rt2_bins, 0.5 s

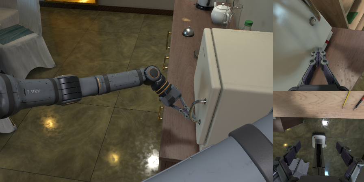R 608 23 1279, 0 0 -100, 0 -100 0, 106. L 607 586 954, 77 -27 -58, -63 -45 -63, 0. Camera 491 -100 1631, -11 76 -64, 99 16 1

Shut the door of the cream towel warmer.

0 128 128 128 128 128 128 0 125 127 124 131 126 124 255
